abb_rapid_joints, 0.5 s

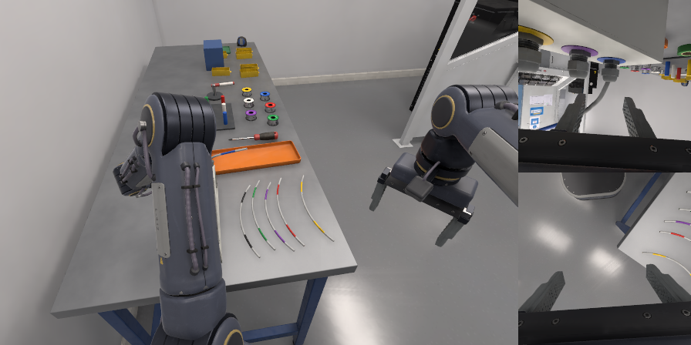R joints -46 38 -8 66 -11 89 41, 442 53 278, 0 0 -100, 0 100 0, 110. L joints 26 29 -61 103 103 80 -134, 391 596 158, 94 3 -34, -3 100 0, 50. Torso joints 504. Camera 35 57 674, 55 49 -67, 66 -75 0
T_ROB_R: MoveAbsJ [-46.0,37.9,-7.8,66.1,-10.6,89.2,40.6], vmax, fine, tool0;
T_ROB_R: g_MoveTo 110.0;
T_ROB_L: MoveAbsJ [25.8,29.4,-60.9,102.8,102.8,80.2,-134.5], vmax, fine, tool0;
T_ROB_L: g_MoveTo 50.0;
Set_torso [504.2];

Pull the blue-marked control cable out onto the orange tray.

T_ROB_R: MoveAbsJ [-46.1,37.9,-7.8,66.2,-10.6,89.2,40.6], vmax, fine, tool0;
T_ROB_L: MoveAbsJ [25.3,30.7,-59.7,101.9,104.5,78.7,-134.3], vmax, fine, tool0;
